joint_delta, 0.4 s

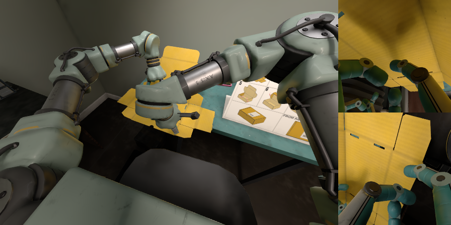R joints 111 -8 -98 118 -131 108 112, 371 97 66, 46 -5 -89, -83 34 -44, 28, tips 0 23 117, 21 12 147, -16 9 108. L joints 94 38 -89 78 -105 118 -1, 515 197 55, -28 -27 -92, 96 -11 -26, 10, tips 0 0 147, 17 -9 109, -17 -9 108. Torso joints 249. Base. Head 17 49. Camera 101 25 442, 63 19 -76, 30 -96 0

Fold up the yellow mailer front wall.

R408412533369470472599501t500502494i500500500m500500500 L443466509483479445621500t500501500i500500500m500500500 B500500500
